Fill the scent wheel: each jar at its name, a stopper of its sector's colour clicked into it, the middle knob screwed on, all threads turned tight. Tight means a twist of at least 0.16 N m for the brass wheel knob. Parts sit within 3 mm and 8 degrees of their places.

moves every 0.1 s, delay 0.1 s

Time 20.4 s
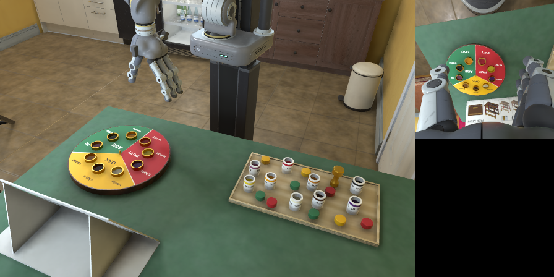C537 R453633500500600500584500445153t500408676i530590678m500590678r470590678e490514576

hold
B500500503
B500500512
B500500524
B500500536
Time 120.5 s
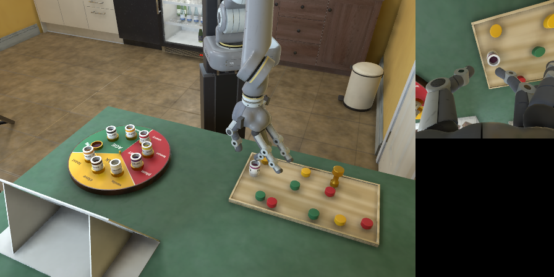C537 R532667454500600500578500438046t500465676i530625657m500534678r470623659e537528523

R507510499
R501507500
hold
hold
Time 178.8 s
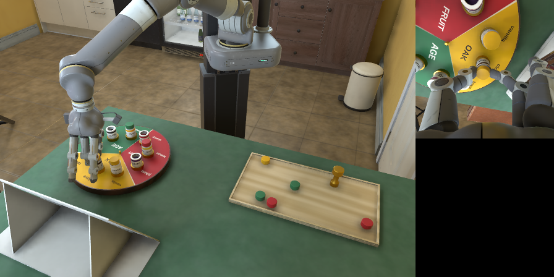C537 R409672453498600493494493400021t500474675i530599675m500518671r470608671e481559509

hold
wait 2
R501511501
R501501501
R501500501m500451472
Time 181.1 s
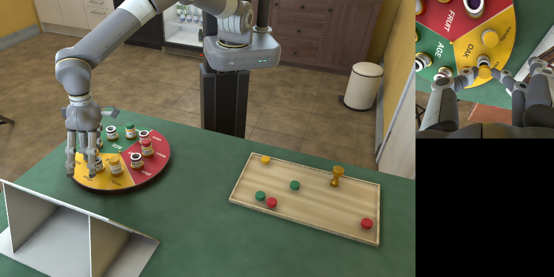C537 R409666453499600495494495400021t500476674i530599675m500521676r470608671e482556510

hold
hold
R500504500t500536482m500444460
R500507500
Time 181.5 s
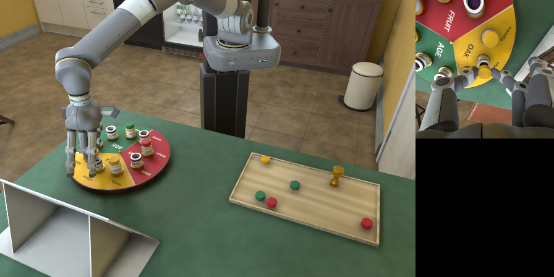C537 R409666453499600495494495400021t500476674i530599675m500521676r470608671e482556510

R500508500
R500506500
R500507500
R500508500
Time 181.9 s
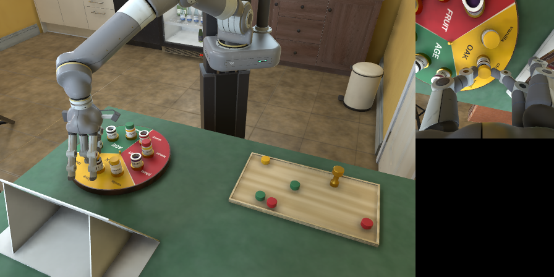C537 R409669453499600495494495400021t500476675i530599675m500520676r470608671e481558510

R500511501
R500512501
R501516500
R501519500t500539479m500447466
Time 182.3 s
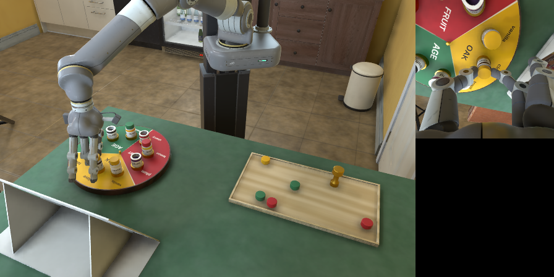C537 R409672453499600495494495400021t500476675i530599675m500520675r470608671e481559509

R501520500
R501519500
R501510500
R501502500e502502497
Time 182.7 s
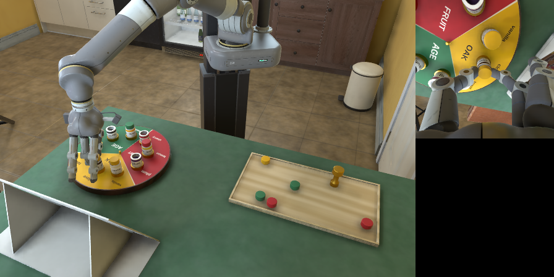C537 R409672454499600494494494400019t500477674i530599675m500519675r470608671e480559509

R501500500
hold
hold
hold
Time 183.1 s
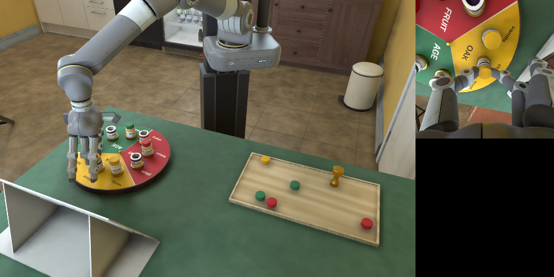C537 R409671454499600495494495400019t500477674i530599675m500519675r470608671e481559509

Rt500520492m500470487
R501500499t500501500m500499500
R500499499t500499500m500501500
R500498499t500498499m500501499
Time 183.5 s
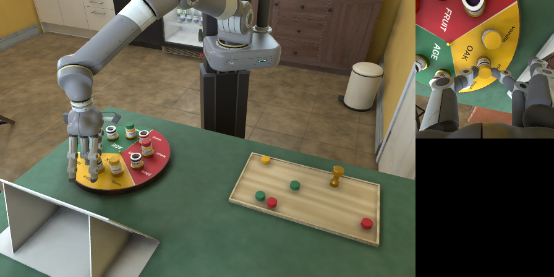C537 R409671453499600495494495400024t500475675i530599675m500522677r470608671e481559509

R500496500t500498499m500501499
R500492500t500495500i500507496m500504500r500505497
R500488500t500493501i500514491m500507501r500509494
R500486500i500515491m500507502
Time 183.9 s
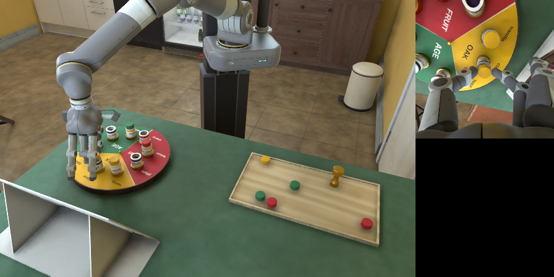C537 R409669453499600495494495400031t500471674i530603673m500526676r470610669e482558509

R501488500t500496501i500514490r500506495
R500492500t500498501i500512490m500502501r500508493
Ri500509492r500509493
Ri500506495
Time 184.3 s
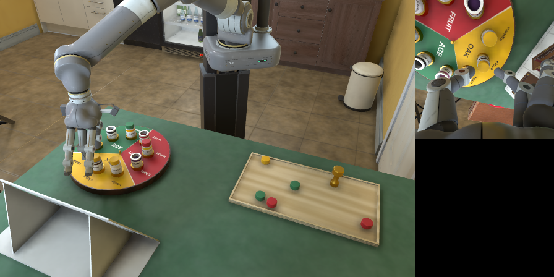C537 R409664453499600495494495400042t500467675i530620661m500531678r470619662e482556510

hold
hold
Rt500504500m500496500r500501499
Rt500505500
Rm500495500
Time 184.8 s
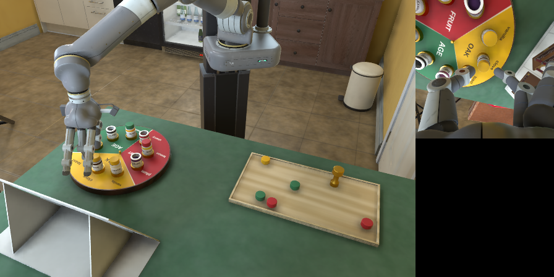C537 R409664453499600495494495400039t500468676i530624657m500530678r470624657e482556510

Rt500505500m500495500
Rt500505500m500496500
Rm500496500
Rt500504500m500496500
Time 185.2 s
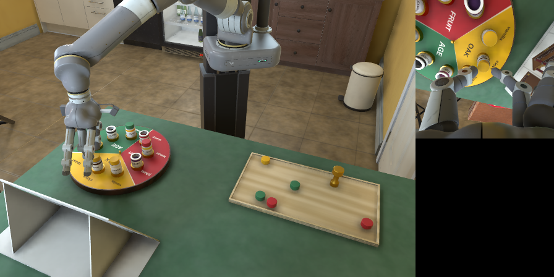C537 R409664453499600495494495400028t500473676i530624657m500524678r470625657e482556510

Rt500504500m500496500
Rt500504500m500496500
Rt500504500m500496500
Rt500504500m500496500
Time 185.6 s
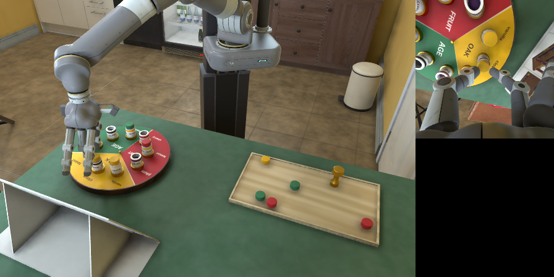C537 R409664453499600495494495400019t500478676i530624657m500520678r470625657e482556510

Rt500504500m500496500
Rt500504500m500495500
Rt500504500m500495500
Rt500504500m500495500
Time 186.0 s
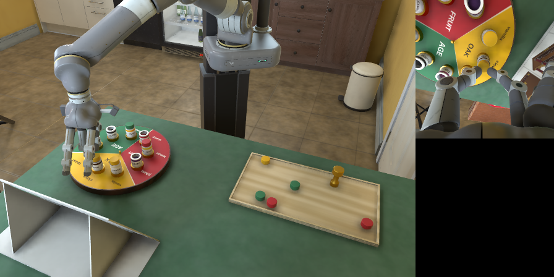C537 R409664453499600495494495400009t500482676i530624657m500514678r470625657e482556510

Rt500504500m500495500
Rt500504500m500495500
Rt500504500m500496500
Rt500504500m500497500
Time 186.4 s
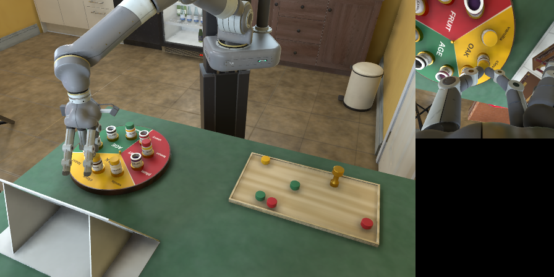C537 R409664453499600495494495400000t500487676i530624657m500509678r470625657e482556510

R501501500502500500500t500502500m500499500
R501502500503500499500t500509496i500498502m500484493r500497502
R500502500503500499500t500506498i500493506m500489496r500493506
R499501500502500500500t500502499i500493506m500495498r500493506
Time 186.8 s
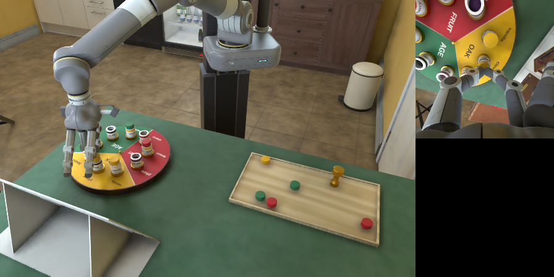C537 R409665453500600498494498400000t500489676i530623658m500507678r470623658e482557510

Ri500493506r500492506
R500501500501500500500i500495504r500492506
R500500500i500498502r500493505
Rm500496498
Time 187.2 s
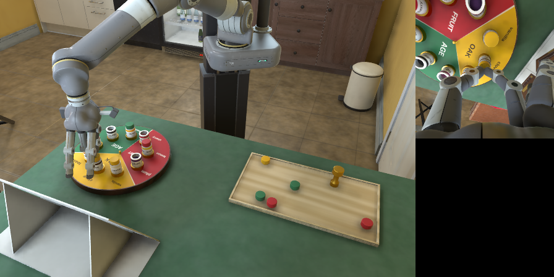C537 R409665453500600500494500400000t500488676i530615665m500507678r470613666e482559509

Ri500501499
Rt500502499
R500502500
R500504500
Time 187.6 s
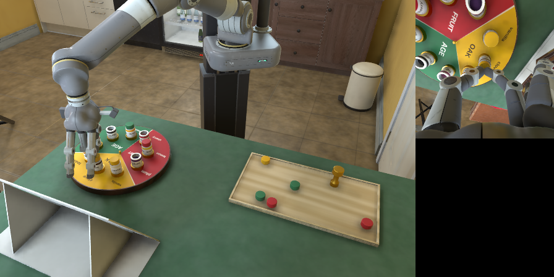C537 R409665453500600500494500400000t500488676i530613667m500507678r470610668e482559509

R500506500
R500509500t500516492i500504497m500475486r500501499
R500512500t500530482i500503498m500456468r500499501
R500514500t500538474i500499500m500447454r500494503
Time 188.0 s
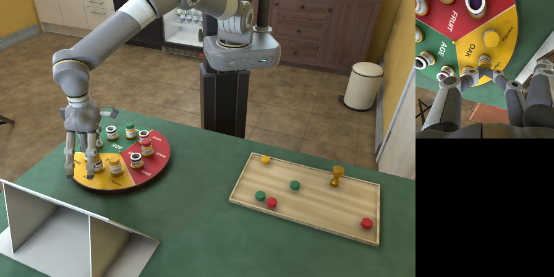C537 R409666454500600500494500400000t500488675i530614666m500506677r470610668e482559508

R501516499i500496503m500448455r500492505
R501518498t500536476i500495504m500448456r500492505
R500519498t500536477i500493505m500447456r500492504
Ri500496502
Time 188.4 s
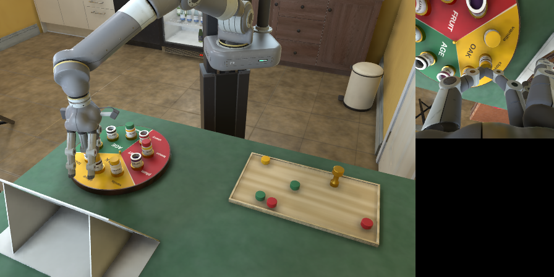C537 R409666454500600500494500400000t500490673i530611668m500505676r470603673e481560508

Rr500496502
Ri500499500r500497502
Ri500494503r500497501
R499503498i500493504
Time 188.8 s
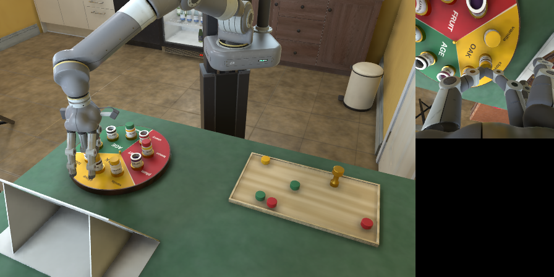C537 R409666454500600500494500400000t500490673i530606671m500505676r470597676e481560508

R500504498i500493504
R501502498i500495503
R502496499
R500492498
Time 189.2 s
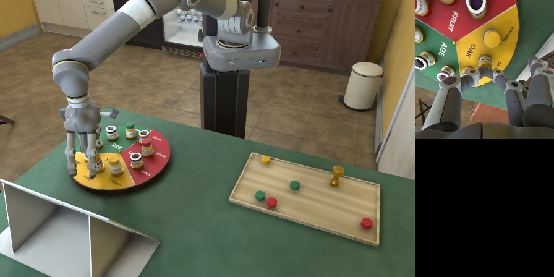C537 R409666454500600501494501400000t500490674i530598675m500505676r470595676e481560508

R500494500
Ri500500499
hold
Rt500534478i500497501m500450459r500496502
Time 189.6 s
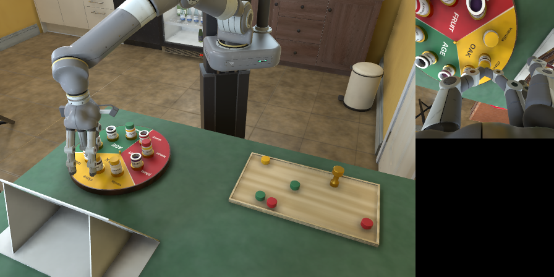C537 R409664453500600500494500400000t500490674i530597676m500505676r470595676e482558509

Rt500529482i500491504m500456467r500491503
Rt500524486m500462474r500491503
Rt500519488i500497501m500468478r500498501
R500499500t500501496i500515492m500491492r500514494
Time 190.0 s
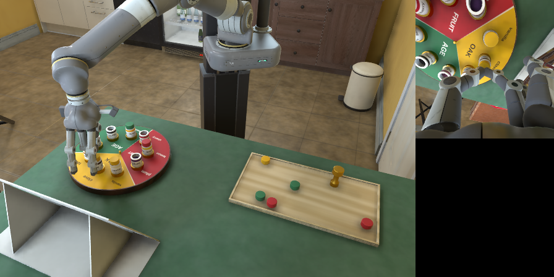C537 R409664453500600500494500400000t500490674i530590679m500506676r470587679e482558509

R500498500t500480501i500523488m500520501r500527487
R500498500t500473502i500529482m500531503r500526486
R504499499i500519487r500517489
R512500497t500487501i500513490m500516502r500514489
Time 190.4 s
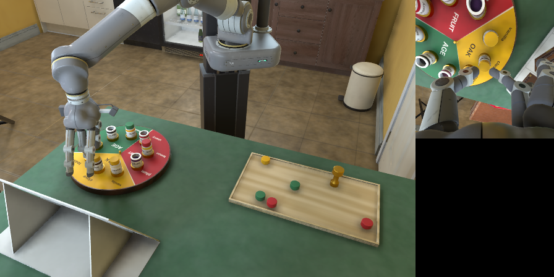C537 R409664453500600500494500400032t500471675i530615664m500526678r470613666e482558509

R524501494m500504500r500510492
R537503491t500500501
R546503488i500501499m500499500
R550504487499500500500m500499500
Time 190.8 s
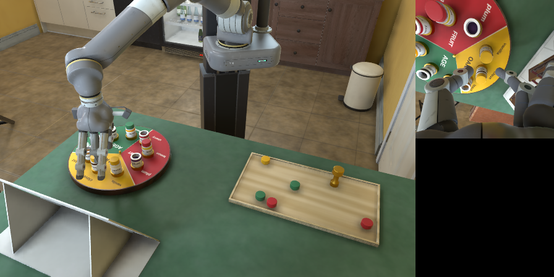C537 R422665450500600500494500400048t500463676i530624657m500534678r470625657e488554508

R551504487t500501500
R552504487t500501500m500499500
R552504486t500501500m500499500e532492496
R552503486m500499500e532493497
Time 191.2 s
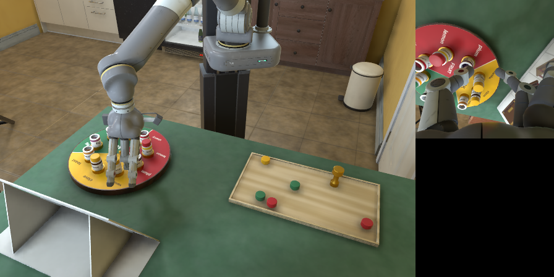C537 R444666444500600499494499400046t500464676i530624657m500533678r470625657e501548507

R552504487499500500500t500502500m500498500e529493499
R551504487e528494500
R551504487e528496499
R552504486e527498499
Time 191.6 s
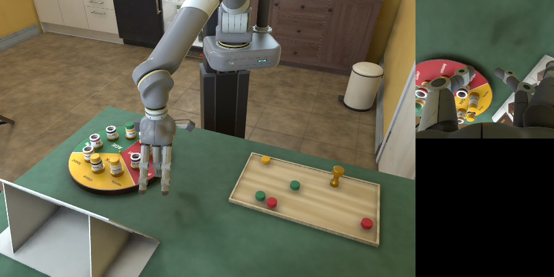C537 R467668439500600498494498400043t500466676i530625657m500532678r470625657e515545507

R552504486499499500500e527499500
R551504487e527500500
R551503488
R552503487
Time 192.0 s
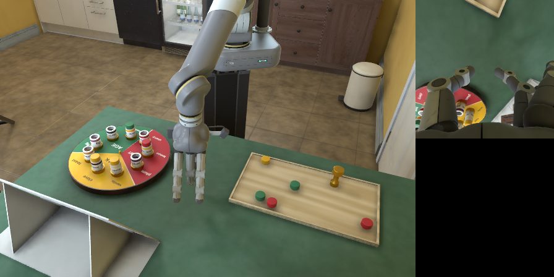C537 R490670433499600497495497400042t500466676i530625657m500531678r470625657e527544506

R552504486499500500500
R551504486
R551504487
R552504487499500499500
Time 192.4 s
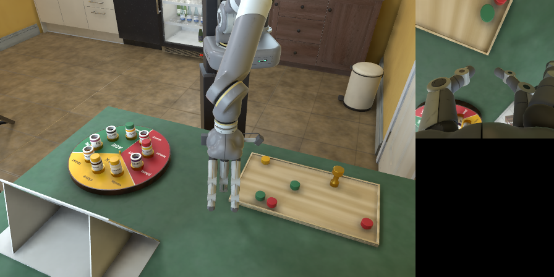C537 R513671427499600496494496400042t500466676i530625657m500531678r470625657e539546506

R551504487
R550505488
R545505488e525513499
R538506490e521513499
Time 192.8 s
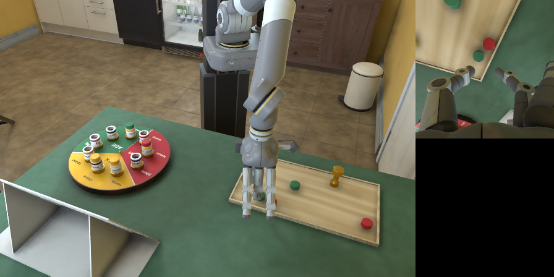C537 R536673421500600496494496400042t500466676i530625657m500531678r470625657e549550506

R527507493
R514509497
R505508499
hold
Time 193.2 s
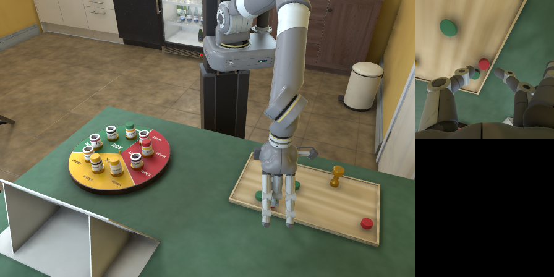C537 R545677419500600496494496400042t500466676i530625657m500531678r470625657e556555505

R500501500
hold
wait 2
R500503500
R500508500
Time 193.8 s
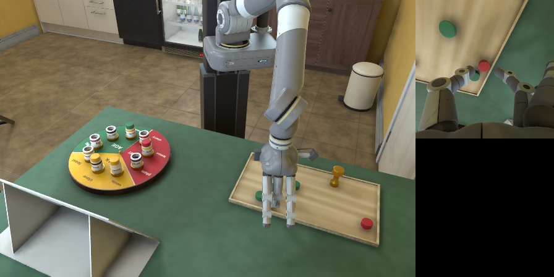C537 R546677419500600495494495400042t500466676i530625657m500531678r470625657e556555505

R500512500
R500514499
R500511500
R500508500
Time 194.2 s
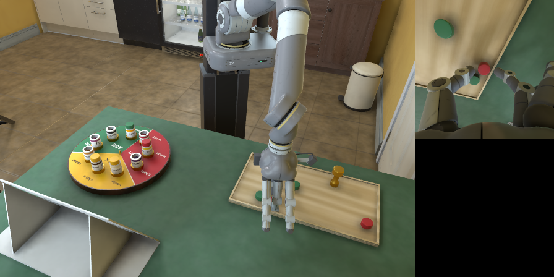C537 R546682418500600496494496400042t500466676i530625657m500531678r470625657e556558503

hold
hold
hold
hold
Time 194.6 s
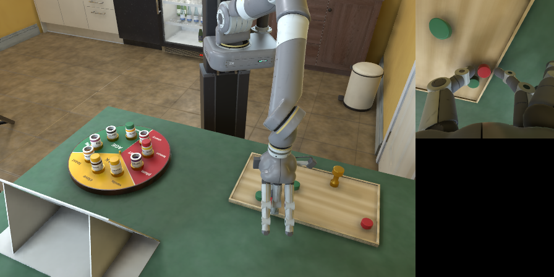C537 R546684418500600495494495400042t500466676i530625657m500531678r470625657e556559502

hold
Rt500508500m500491500
Rt500512500m500488500
Rt500512500m500499500
Rt500502499m500492497
Rt500511494i500495504m500474489r500497503
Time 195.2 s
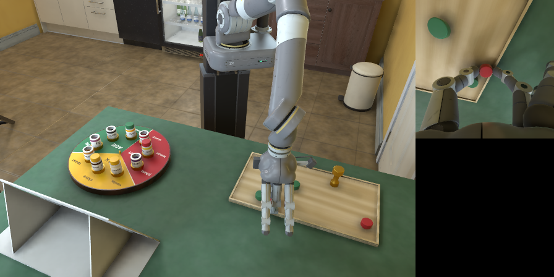C537 R546684418500600495494495400029t500477676i530625657m500528679r470625657e556559502

Rt500524487i500493506m500454476r500493506
Rt500533482i500492506m500446466r500492506
Rt500529486i500492506m500452472r500492506
R500495500t500531484i500492506m500447467r500492506
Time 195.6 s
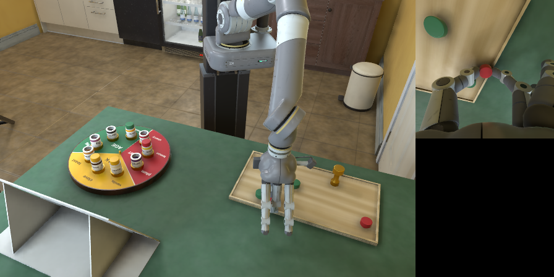C537 R546684418500600495494495400022t500479673i530617663m500524677r470617663e556559502

R500488500t500532483i500492505m500445464r500492505
R496476502i500492505r500492505
R490465504499499500500i500492505r500492505
R479462508i500492505r500492505
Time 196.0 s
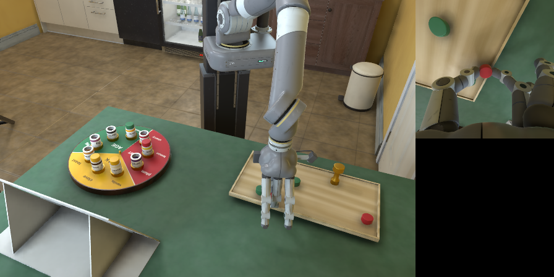C537 R545677419500600495494495400021t500479673i530607669m500523677r470608669e556556504

R467468512500498500500t500528486i500492505m500451470r500492505
R458476515501497500500t500525488i500491504m500455474r500492504
R454485516t500529485m500450469
R452492517501498500500t500533483i500496502m500446464
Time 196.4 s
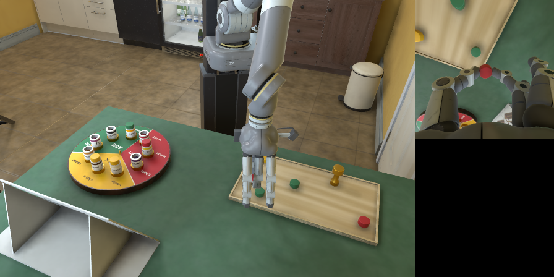C537 R530664424500600495498495400022t500478673i530597675m500523677r470598675e548544510

R452497518501497501500t500531484i500498501m500448467r500496501
R451498518500497501500r500497501e480491504
R451499519500498500500t500532483m500446464e479492503
R451500518500498500500
